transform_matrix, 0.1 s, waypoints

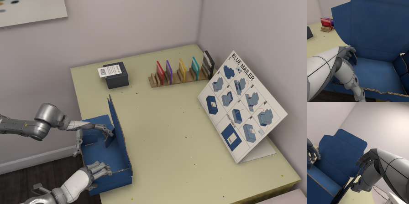R 540 -145 140, 66 28 -70, 67 20 71, 62, tips 12 11 134, 25 90 136, 6 90 135, -11 90 132. L 548 57 49, 19 -61 -77, -92 -38 8, 104, tips 6 33 119, 33 -138 116, 5 -134 120, -11 -130 121. Base. Camera 534 -736 1074, 23 67 -71, 95 -32 1
right matrix: -0.338 0.672 0.659 0.540 0.939 0.196 0.283 -0.145 0.061 0.715 -0.697 0.140; gripper: 0.062; thumb: 0.012 0.011 0.134; index: 0.025 0.090 0.136; middle: 0.006 0.090 0.135; ring: -0.011 0.090 0.132
left matrix: 0.342 -0.921 0.188 0.548 -0.696 -0.382 -0.608 0.057 0.632 0.077 -0.771 0.049; gripper: 0.104; thumb: 0.006 0.033 0.119; index: 0.033 -0.138 0.116; middle: 0.005 -0.134 0.120; ring: -0.011 -0.130 0.121
base: 0.000 0.000 0.000

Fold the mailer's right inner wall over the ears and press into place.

right matrix: -0.333 0.723 0.605 0.548 0.922 0.114 0.370 -0.105 0.199 0.681 -0.705 0.140; gripper: 0.061; thumb: 0.012 0.013 0.134; index: 0.025 0.089 0.136; middle: 0.006 0.089 0.135; ring: -0.011 0.091 0.132
left matrix: 0.362 -0.919 0.158 0.548 -0.691 -0.378 -0.616 0.058 0.625 0.114 -0.772 0.042; thumb: 0.006 0.032 0.120; index: 0.025 -0.133 0.121; middle: 0.006 -0.135 0.120
